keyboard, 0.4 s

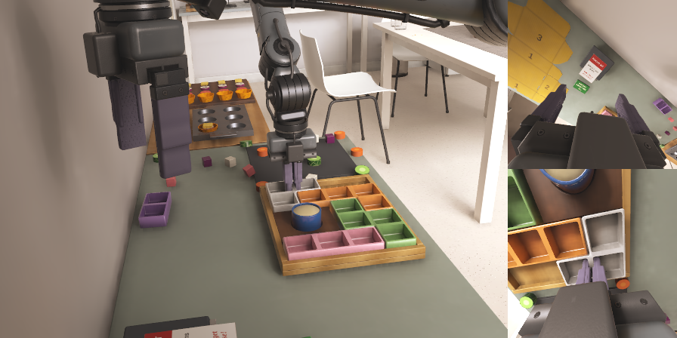R 51 483 965, -1 100 0, -99 -1 -12, 7. L -113 180 463, -3 100 -6, -57 3 82, 94. Base. Camera 517, -3 41 91, 100 7 0

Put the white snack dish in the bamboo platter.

R> z12
